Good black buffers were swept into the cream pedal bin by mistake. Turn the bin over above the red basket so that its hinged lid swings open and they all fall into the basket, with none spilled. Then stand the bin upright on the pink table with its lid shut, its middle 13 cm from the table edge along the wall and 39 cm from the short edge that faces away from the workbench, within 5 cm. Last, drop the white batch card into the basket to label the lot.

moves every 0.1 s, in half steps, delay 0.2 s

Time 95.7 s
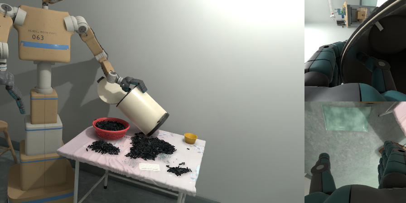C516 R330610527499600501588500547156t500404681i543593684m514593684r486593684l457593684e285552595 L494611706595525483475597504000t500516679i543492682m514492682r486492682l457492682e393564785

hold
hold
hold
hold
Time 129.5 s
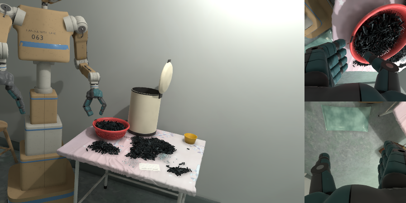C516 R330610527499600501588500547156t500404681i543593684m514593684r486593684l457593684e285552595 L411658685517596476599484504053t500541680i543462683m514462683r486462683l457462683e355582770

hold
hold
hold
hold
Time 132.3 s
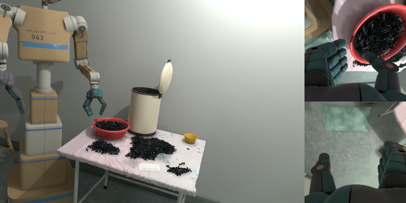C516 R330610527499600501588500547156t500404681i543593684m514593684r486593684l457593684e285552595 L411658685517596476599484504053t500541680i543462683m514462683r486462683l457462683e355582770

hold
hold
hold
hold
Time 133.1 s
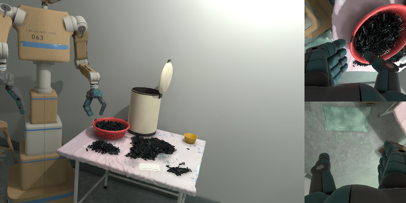C516 R330610527499600501588500547156t500404681i543593684m514593684r486593684l457593684e285552595 L411658685517596476599484504053t500541680i543462683m514462683r486462683l457462683e355582770

hold
hold
hold
hold
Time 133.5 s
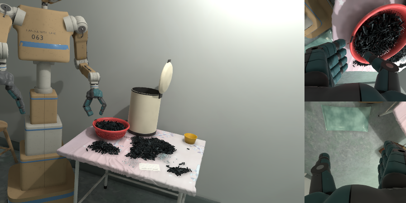C516 R330610527499600501588500547156t500404681i543593684m514593684r486593684l457593684e285552595 L411658685517596476599484504053t500541680i543462683m514462683r486462683l457462683e355582770

hold
hold
hold
hold
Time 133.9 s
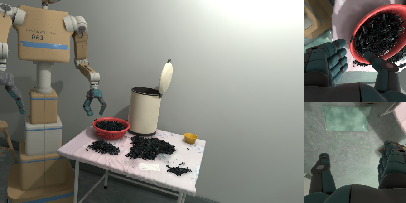C516 R330610527499600501588500547156t500404681i543593684m514593684r486593684l457593684e285552595 L411658685517596476599484504053t500541680i543462683m514462683r486462683l457462683e355582770

hold
hold
hold
hold
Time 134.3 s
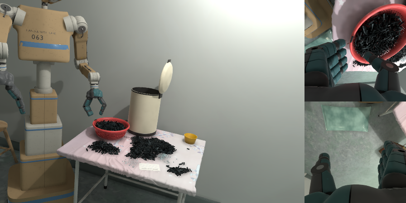C516 R330610527499600501588500547156t500404681i543593684m514593684r486593684l457593684e285552595 L411658685517596476599484504053t500541680i543462683m514462683r486462683l457462683e355582770

hold
hold
hold
hold
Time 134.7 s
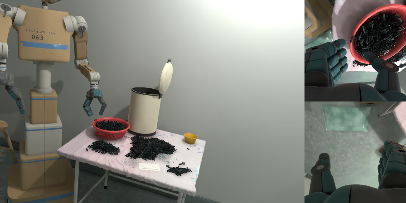C516 R330610527499600501588500547156t500404681i543593684m514593684r486593684l457593684e285552595 L411658685517596476599484504053t500541680i543462683m514462683r486462683l457462683e355582770

hold
hold
hold
hold
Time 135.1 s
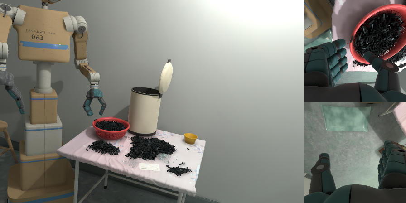C516 R330610527499600501588500547156t500404681i543593684m514593684r486593684l457593684e285552595 L411658685517596476599484504053t500541680i543462683m514462683r486462683l457462683e355582770

hold
hold
hold
hold
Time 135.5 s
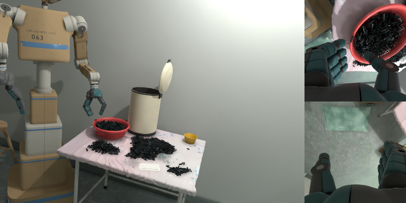C516 R330610527499600501588500547156t500404681i543593684m514593684r486593684l457593684e285552595 L411658685517596476599484504053t500541680i543462683m514462683r486462683l457462683e355582770

hold
hold
hold
hold
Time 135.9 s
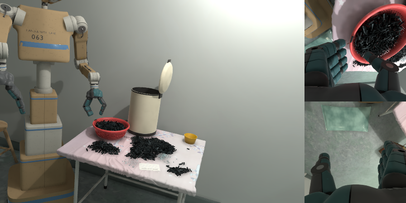C516 R330610527499600501588500547156t500404681i543593684m514593684r486593684l457593684e285552595 L411658685517596476599484504053t500541680i543462683m514462683r486462683l457462683e355582770

hold
hold
hold
hold
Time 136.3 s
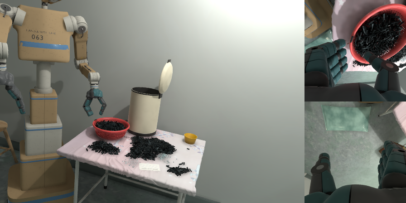C516 R330610527499600501588500547156t500404681i543593684m514593684r486593684l457593684e285552595 L411658685517596476599484504053t500541680i543462683m514462683r486462683l457462683e355582770

L501514498
L502530496
L505530494
L510522493
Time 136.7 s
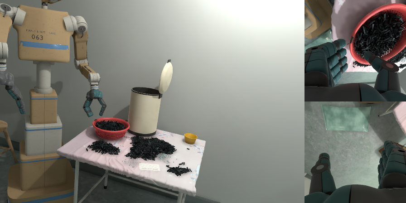C516 R330610527499600501588500547156t500404681i543593684m514593684r486593684l457593684e285552595 L411661685517596476599484504053t500541680i543462683m514462683r486462683l457462683e355583769

L516514494
L517506497
L517500497
L518496495
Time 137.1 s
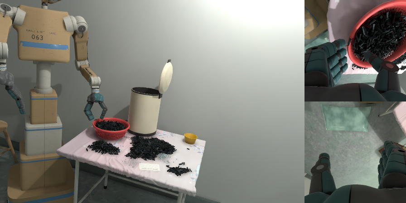C516 R330610527499600501588500547156t500404681i543593684m514593684r486593684l457593684e285552595 L413666684517596476599484504053t500541680i543462683m514462683r486462683l457462683e358584767

L518496495
L517496497
L518496495
L520494494
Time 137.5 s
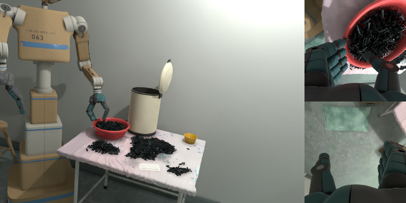C516 R330610527499600501588500547156t500404681i543593684m514593684r486593684l457593684e285552595 L418666682517596476599484504053t500541680i543462683m514462683r486462683l457462683e363584766

L526490492
L526486492
L523478493
L520466494i500502500
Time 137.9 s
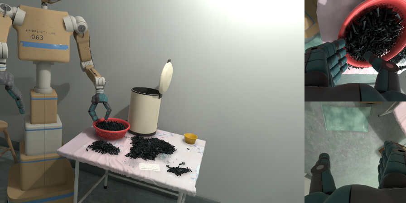C516 R330610527499600501588500547156t500404681i543593684m514593684r486593684l457593684e285552595 L423665681516596477599484504054t500541680i543461684m514461684r486461684l457461684e369584766

L517454497i500501500
L512450499
L505468498
L500488500
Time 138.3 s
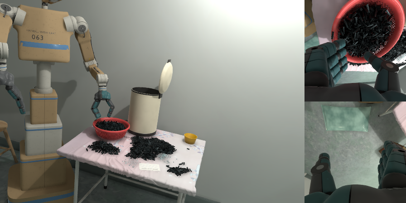C516 R330610527499600501588500547156t500404681i543593684m514593684r486593684l457593684e285552595 L427657680517596476599484504053t500541680i543462684m514462684r486462684l457462684e376583767

hold
hold
hold
hold
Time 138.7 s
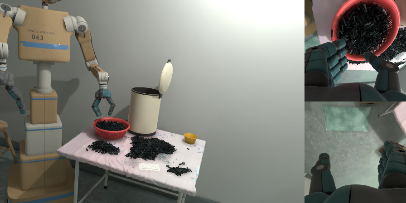C516 R330610527499600501588500547156t500404681i543593684m514593684r486593684l457593684e285552595 L428655680517596476599484504053t500541680i543462684m514462684r486462684l457462684e378582768

hold
hold
hold
hold
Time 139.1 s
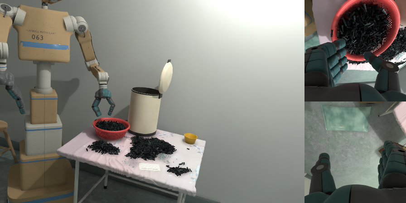C516 R330610527499600501588500547156t500404681i543593684m514593684r486593684l457593684e285552595 L428655680517596476599484504053t500541680i543462684m514462684r486462684l457462684e378582768

hold
hold
hold
hold
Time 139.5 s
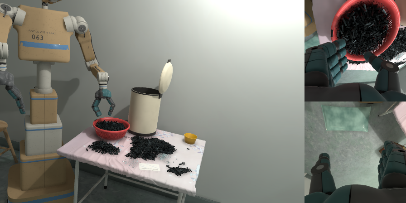C516 R330610527499600501588500547156t500404681i543593684m514593684r486593684l457593684e285552595 L428655680517596476599484504053t500541680i543462684m514462684r486462684l457462684e378582768

hold
hold
hold
hold
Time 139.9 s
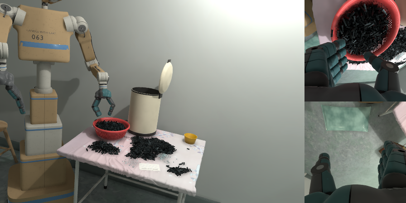C516 R330610527499600501588500547156t500404681i543593684m514593684r486593684l457593684e285552595 L428655680517596476599484504053t500541680i543462684m514462684r486462684l457462684e378582768

hold
hold
hold
hold
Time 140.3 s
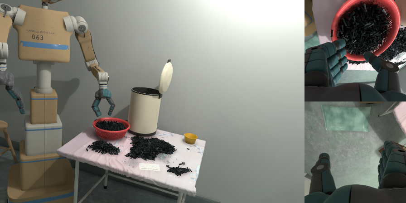C516 R330610527499600501588500547156t500404681i543593684m514593684r486593684l457593684e285552595 L428655680517596476599484504053t500541680i543462684m514462684r486462684l457462684e378582768

hold
hold
hold
hold
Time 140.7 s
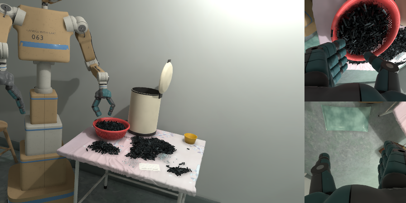C516 R330610527499600501588500547156t500404681i543593684m514593684r486593684l457593684e285552595 L428655680517596476599484504053t500541680i543462684m514462684r486462684l457462684e378582768

hold
hold
hold
hold
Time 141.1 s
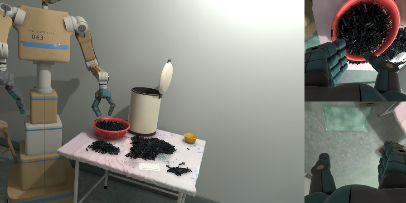C516 R330610527499600501588500547156t500404681i543593684m514593684r486593684l457593684e285552595 L428655680517596476599484504053t500541680i543462684m514462684r486462684l457462684e378582768

hold
hold
hold
hold
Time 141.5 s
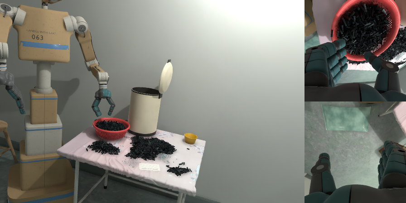C516 R330610527499600501588500547156t500404681i543593684m514593684r486593684l457593684e285552595 L428655680517596476599484504053t500541680i543462684m514462684r486462684l457462684e378582768

hold
hold
hold
hold
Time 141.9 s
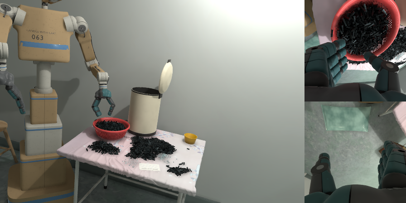C516 R330610527499600501588500547156t500404681i543593684m514593684r486593684l457593684e285552595 L428655680517596476599484504053t500541680i543462684m514462684r486462684l457462684e378582768

hold
hold
hold
hold
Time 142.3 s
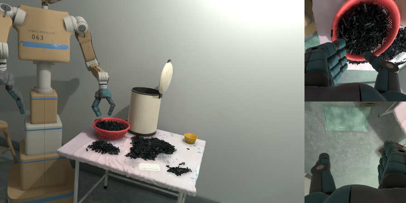C516 R330610527499600501588500547156t500404681i543593684m514593684r486593684l457593684e285552595 L428655680517596476599484504053t500541680i543462684m514462684r486462684l457462684e378582768

hold
hold
hold
hold
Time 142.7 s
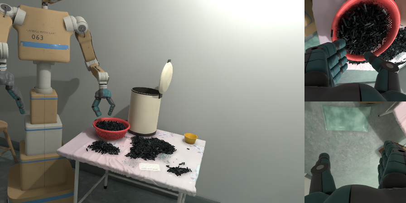C516 R330610527499600501588500547156t500404681i543593684m514593684r486593684l457593684e285552595 L428655680517596476599484504053t500541680i543462684m514462684r486462684l457462684e378582768

hold
hold
hold
hold
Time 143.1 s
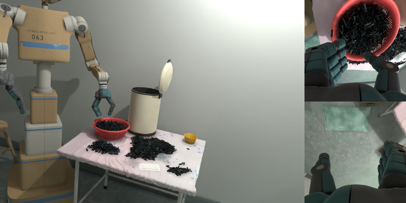C516 R330610527499600501588500547156t500404681i543593684m514593684r486593684l457593684e285552595 L428655680517596476599484504053t500541680i543462684m514462684r486462684l457462684e378582768

hold
hold
hold
hold
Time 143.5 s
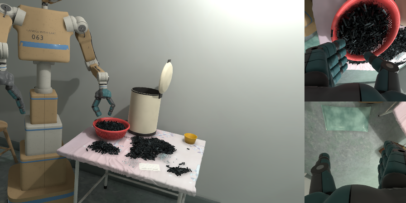C516 R330610527499600501588500547156t500404681i543593684m514593684r486593684l457593684e285552595 L428655680517596476599484504053t500541680i543462684m514462684r486462684l457462684e378582768

hold
hold
hold
hold
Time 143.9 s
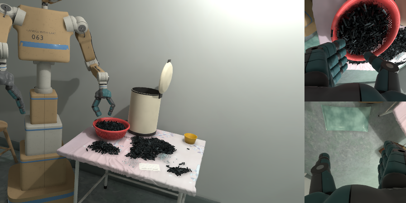C516 R330610527499600501588500547156t500404681i543593684m514593684r486593684l457593684e285552595 L428655680517596476599484504053t500541680i543462684m514462684r486462684l457462684e378582768

hold
hold
hold
hold
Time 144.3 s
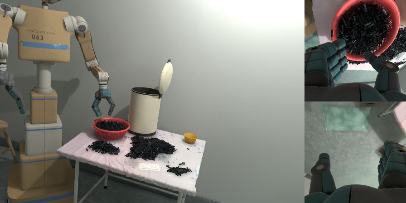C516 R330610527499600501588500547156t500404681i543593684m514593684r486593684l457593684e285552595 L428655680517596476599484504053t500541680i543462684m514462684r486462684l457462684e378582768

hold
hold
hold
hold
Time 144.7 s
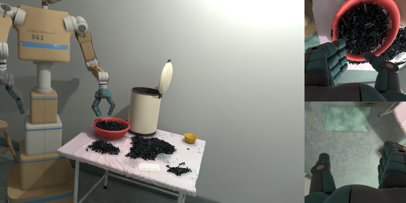C516 R330610527499600501588500547156t500404681i543593684m514593684r486593684l457593684e285552595 L428655680517596476599484504053t500541680i543462684m514462684r486462684l457462684e378582768

hold
hold
hold
hold
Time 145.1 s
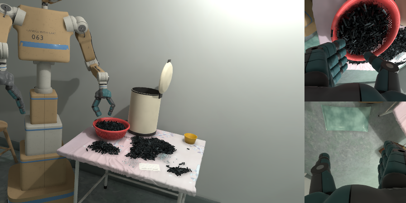C516 R330610527499600501588500547156t500404681i543593684m514593684r486593684l457593684e285552595 L428655680517596476599484504053t500541680i543462684m514462684r486462684l457462684e378582768

hold
hold
hold
hold
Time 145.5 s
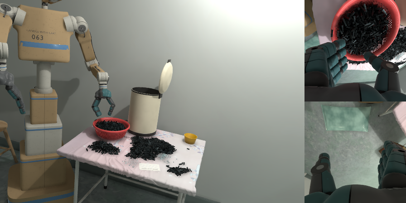C516 R330610527499600501588500547156t500404681i543593684m514593684r486593684l457593684e285552595 L428655680517596476599484504053t500541680i543462684m514462684r486462684l457462684e378582768

hold
hold
hold
hold
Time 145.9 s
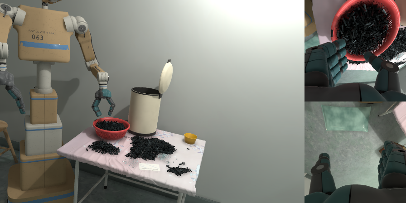C516 R330610527499600501588500547156t500404681i543593684m514593684r486593684l457593684e285552595 L428655680517596476599484504053t500541680i543462684m514462684r486462684l457462684e378582768

hold
hold
hold
hold
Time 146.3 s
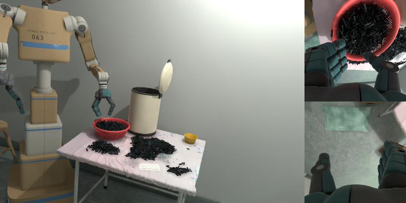C516 R330610527499600501588500547156t500404681i543593684m514593684r486593684l457593684e285552595 L428655680517596476599484504053t500541680i543462684m514462684r486462684l457462684e378582768

hold
hold
hold
hold
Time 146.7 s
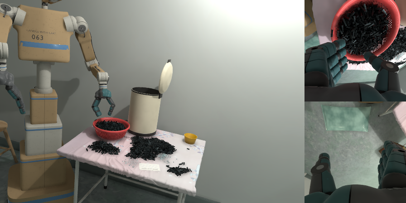C516 R330610527499600501588500547156t500404681i543593684m514593684r486593684l457593684e285552595 L428655680517596476599484504053t500541680i543462684m514462684r486462684l457462684e378582768

hold
L470500503
L444504507
L433510511
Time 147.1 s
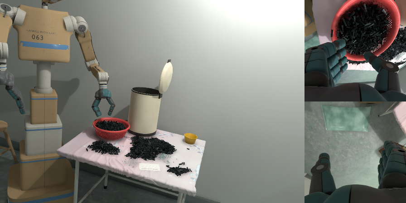C516 R330610527499600501588500547156t500404681i543593684m514593684r486593684l457593684e285552595 L427655680517596476599484504053t500541680i543462684m514462684r486462684l457462684e378582768

L436518510
L447528510
L462536511
L482536505
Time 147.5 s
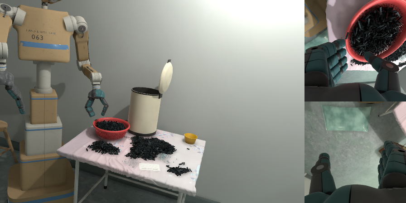C516 R330610527499600501588500547156t500404681i543593684m514593684r486593684l457593684e285552595 L415658681517596476599483504053t500541680i543462684m514462684r486462684l457462684e361584767

L496532503
L507522499
L512512499
L512504497
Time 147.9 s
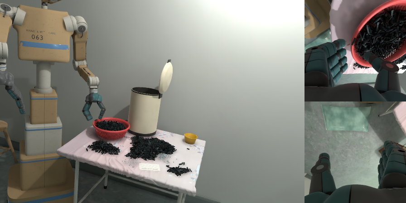C516 R330610527499600501588500547156t500404681i543593684m514593684r486593684l457593684e285552595 L411667682517596476599483504053t500541680i543462684m514462684r486462684l457462684e354585765

L512500497
L514496498
L514496498
L512494497
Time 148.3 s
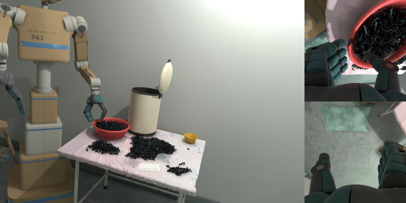C516 R330610527499600501588500547156t500404681i543593684m514593684r486593684l457593684e285552595 L414668682517596476599484504053t500541680i543462684m514462684r486462684l457462684e358585764

L512494497
L512494497
L515496496
L518496495i500501500
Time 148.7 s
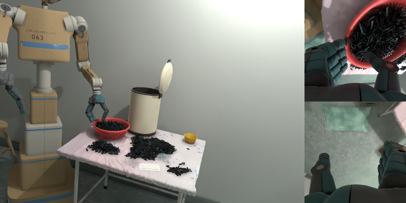C516 R330610527499600501588500547156t500404681i543593684m514593684r486593684l457593684e285552595 L417668681516596476599484504054t500541680i543461684m514461684r486461684l457461684e362586764

L520496494
L522498495
L522496495i500503500
L524490496
